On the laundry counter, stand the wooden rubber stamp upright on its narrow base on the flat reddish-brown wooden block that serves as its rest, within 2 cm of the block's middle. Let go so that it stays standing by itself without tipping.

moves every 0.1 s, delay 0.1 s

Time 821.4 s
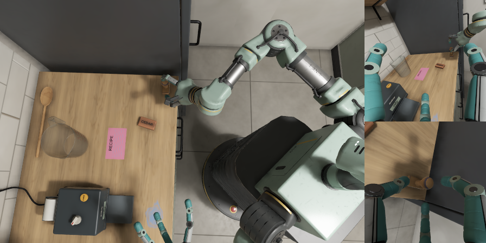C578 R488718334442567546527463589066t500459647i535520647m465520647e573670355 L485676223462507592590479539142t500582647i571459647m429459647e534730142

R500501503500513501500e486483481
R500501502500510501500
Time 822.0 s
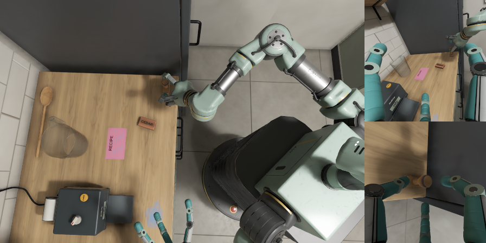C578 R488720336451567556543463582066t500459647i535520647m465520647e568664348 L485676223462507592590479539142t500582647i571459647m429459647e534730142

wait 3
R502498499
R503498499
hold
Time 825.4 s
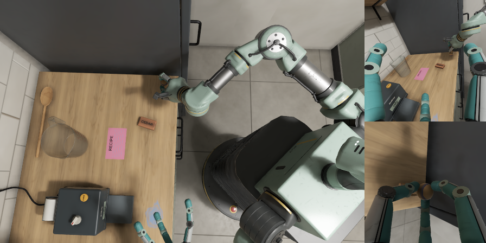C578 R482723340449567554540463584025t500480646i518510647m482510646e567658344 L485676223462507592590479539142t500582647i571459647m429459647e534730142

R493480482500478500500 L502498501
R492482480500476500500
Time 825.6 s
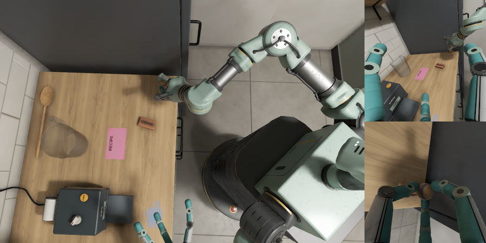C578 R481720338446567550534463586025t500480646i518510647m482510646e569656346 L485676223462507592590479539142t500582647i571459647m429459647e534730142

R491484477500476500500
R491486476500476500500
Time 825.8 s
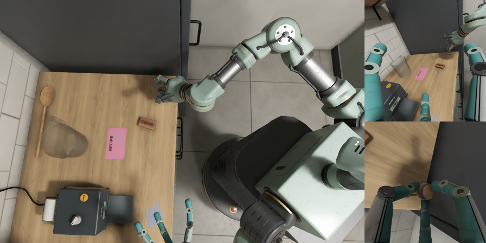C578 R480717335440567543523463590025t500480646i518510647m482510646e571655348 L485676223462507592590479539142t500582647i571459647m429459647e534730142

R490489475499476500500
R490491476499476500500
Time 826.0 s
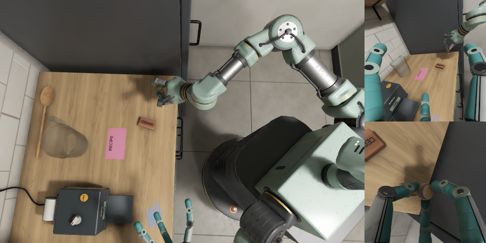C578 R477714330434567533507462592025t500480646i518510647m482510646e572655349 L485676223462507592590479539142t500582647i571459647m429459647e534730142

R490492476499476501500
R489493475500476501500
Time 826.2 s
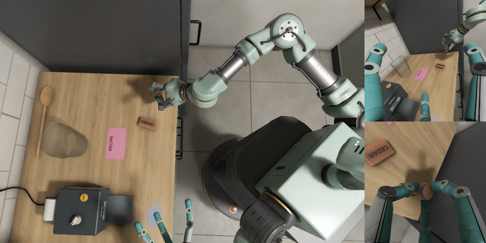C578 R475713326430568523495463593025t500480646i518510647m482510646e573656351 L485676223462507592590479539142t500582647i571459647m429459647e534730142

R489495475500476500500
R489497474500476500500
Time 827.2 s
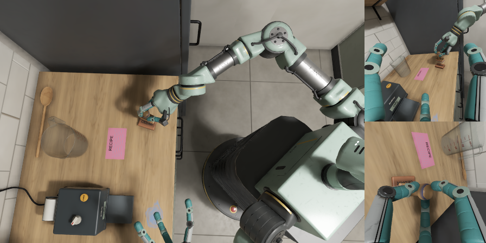C578 R466714306430568478442463572025t500480646i518510647m482510646e570666350 L485676223462507592590479539142t500582647i571459647m429459647e534730142

R499512493500492501500
R500508496
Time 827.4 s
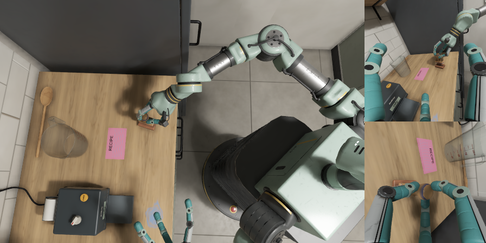C578 R464717303433567470434463566025t500480646i518510647m482510646e568669350 L485676223462507592590479539142t500582647i571459647m429459647e534730142

hold
hold
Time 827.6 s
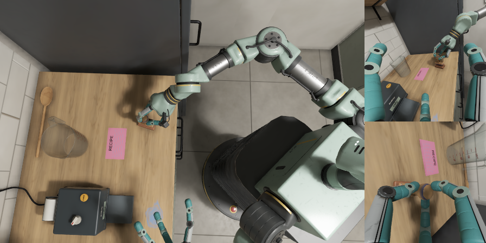C578 R464719302433567468432463564025t500480646i518510647m482510646e568671349 L485676223462507592590479539142t500582647i571459647m429459647e534730142

R502499500
hold
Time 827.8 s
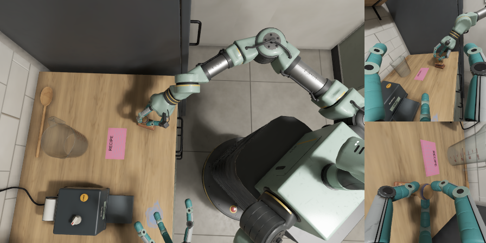C578 R464719302433567468432463563025t500480646i518510647m482510646e568672349 L485676223462507592590479539142t500582647i571459647m429459647e534730142

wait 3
R501500500
R500503501
R499505501
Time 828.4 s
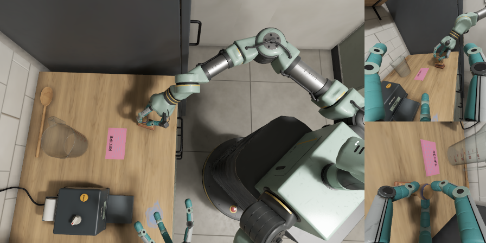C578 R464719302433567468432463563025t500480646i518510647m482510646e568672349 L485676223462507592590479539142t500582647i571459647m429459647e534730142

R499505501
R500505500
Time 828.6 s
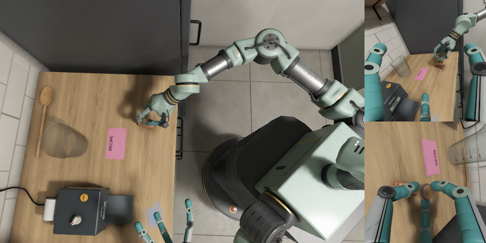C578 R464720302433567468432463563025t500480646i518510647m482510646e568673349 L485676223462507592590479539142t500582647i571459647m429459647e534730142

R501505500
R502505499
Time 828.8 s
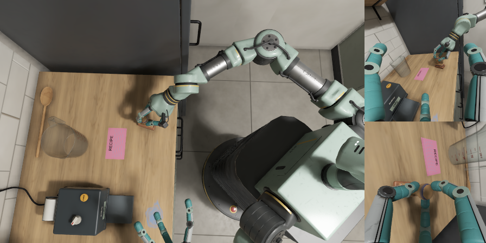C578 R463722302433567468432463563025t500480646i518510647m482510646e567673349 L485676223462507592590479539142t500582647i571459647m429459647e534730142

R502505500
hold
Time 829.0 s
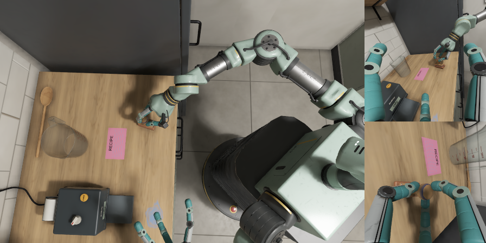C578 R463722302433567468432463563025t500480646i518510647m483510646e567674349 L485676223462507592590479539142t500582647i571459647m429459647e534730142

R501498500
hold
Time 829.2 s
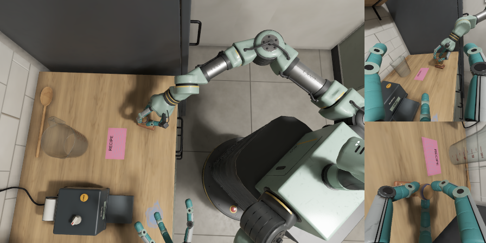C578 R463722302433567468432463563025t500480646i518510647m483510646e567674349 L485676223462507592590479539142t500582647i571459647m429459647e534730142

hold
Ri479490489
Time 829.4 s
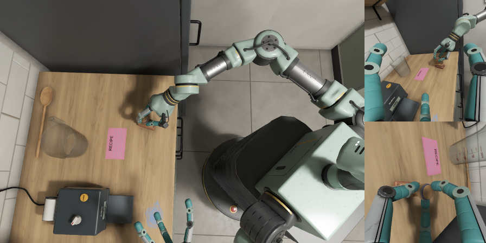C578 R463722302433567468432463563025t500480646i518510647m483510646e567674349 L485676223462507592590479539142t500582647i571459647m429459647e534730142

hold
hold
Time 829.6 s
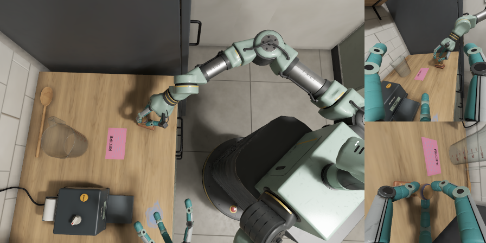C578 R463722302433567468432463563025t500480646i518510647m482510646e567674349 L485676223462507592590479539142t500582647i571459647m429459647e534730142

Rt500508497i487494494m512493494
Rt500501499i498499499m502499499
R502498500t500499500i501500500m499501500
Rt500498500i502501500m498501500
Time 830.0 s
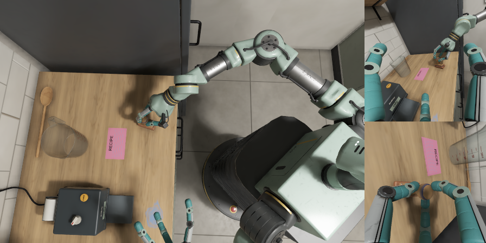C578 R463722302433567468432463563026t500479646i518510647m482510647e567674349 L485676223462507592590479539142t500582647i571459647m429459647e534730142

Rt500497500i503502500m497502500
Rt500494500i506504500m494503500
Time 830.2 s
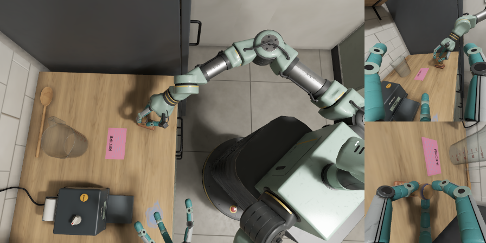C578 R463722302433567468432463563029t500478646i520511647m480512647e567674349 L485676223462507592590479539142t500582647i571459647m429459647e534730142

Rt500486500i512507500m488507500
Rt500481501i516509500m484509500
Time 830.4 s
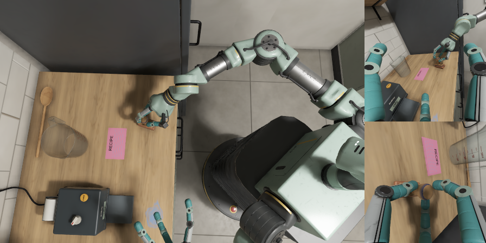C578 R463722302433567468432463563035t500475646i522513647m478513647e567674349 L485676223462507592590479539142t500582647i571459647m429459647e534730142

hold
Rt500493500
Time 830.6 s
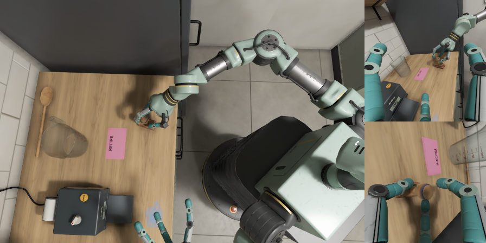C578 R463722302433567468432463563056t500463647i531518647m469518647e567674349 L485676223462507592590479539142t500582647i571459647m429459647e534730142

hold
hold
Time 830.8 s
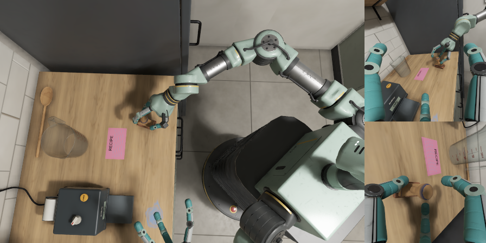C578 R463722302433567468432463563068t500457647i536521647m464521647e567674349 L485676223462507592590479539142t500582647i571459647m429459647e534730142

hold
R503498500
R505496501
R507493502
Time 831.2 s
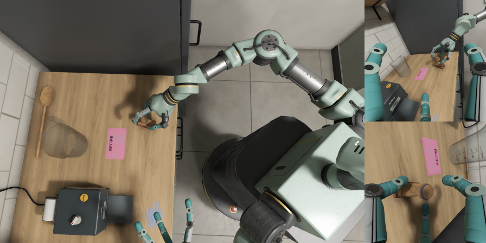C578 R463722303433567468432463563071t500457647i538522647m462522647e567674349 L485676223462507592590479539142t500582647i571459647m429459647e534730142

R511489504
R516483507
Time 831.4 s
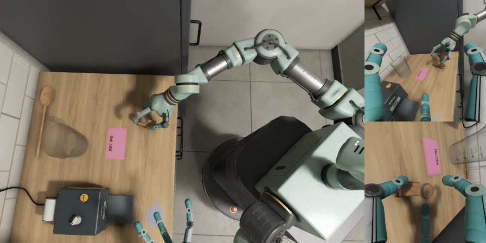C578 R464722303433567468432463563071t500457647i538522647m462522647e568673350 L485676223462507592590479539142t500582647i571459647m429459647e534730142

R522477510
R527470512
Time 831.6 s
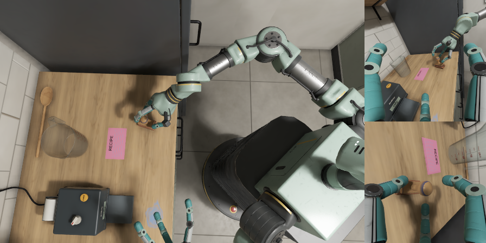C578 R466719304433567468432463563071t500456647i538522647m462522647e570672351 L485676223462507592590479539142t500582647i571459647m429459647e534730142

R530466514
R530464513
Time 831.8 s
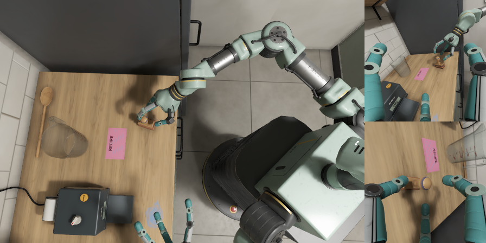C578 R470715306433567468432463563071t500456647i538522647m462522647e573669354 L485676223462507592590479539142t500582647i571459647m429459647e534730142

R528466512
R524469511
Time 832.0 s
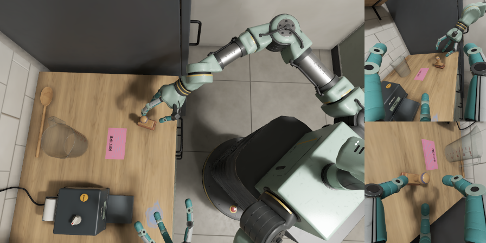C578 R474710308433567468432463564071t500456647i538522647m462522647e577665357 L485676223462507592590479539142t500582647i571459647m429459647e534730142

R521474509
R517479507
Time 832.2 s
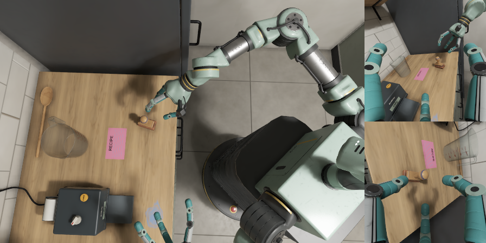C578 R478705310433567468432463563071t500456647i538522647m462522647e581661360 L485676223462507592590479539142t500582647i571459647m429459647e534730142

R513484505
R508489503
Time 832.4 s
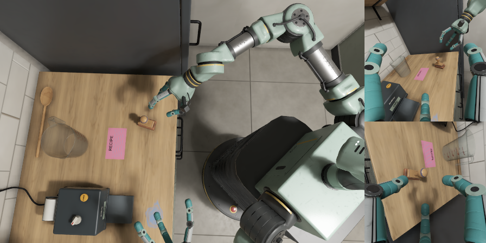C578 R481701311433567468432463563071t500456647i538522647m462522647e584659361 L485676223462507592590479539142t500582647i571459647m429459647e534730142

hold
hold
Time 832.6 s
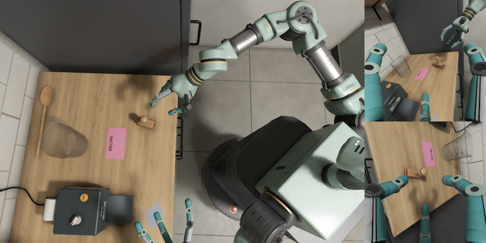C578 R483699312433567468432463563071t500456647i538522647m462522647e585658362 L485676223462507592590479539142t500582647i571459647m429459647e534730142

hold
hold
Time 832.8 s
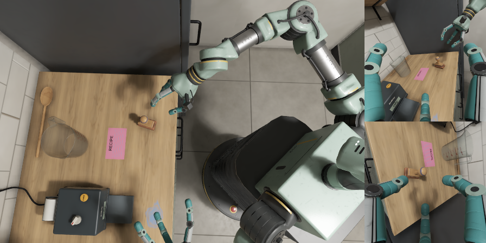C578 R483699312433567468432463563071t500456647i538522647m462522647e586658362 L485676223462507592590479539142t500582647i571459647m429459647e534730142

hold
hold
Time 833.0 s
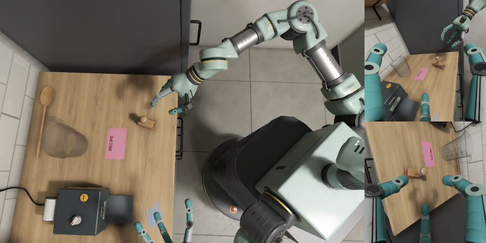C578 R483699312433567468432463563071t500456647i538522647m462522647e586658362 L485676223462507592590479539142t500582647i571459647m429459647e534730142

hold
hold
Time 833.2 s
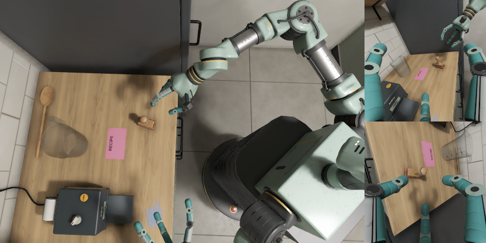C578 R483699312433567468432463563071t500456647i538522647m462522647e586658362 L485676223462507592590479539142t500582647i571459647m429459647e534730142

hold
hold
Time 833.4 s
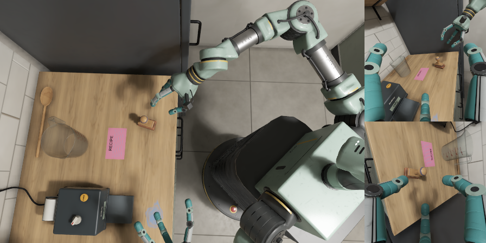C578 R483699312433567468432463563071t500456647i538522647m462522647e586658362 L485676223462507592590479539142t500582647i571459647m429459647e534730142

done
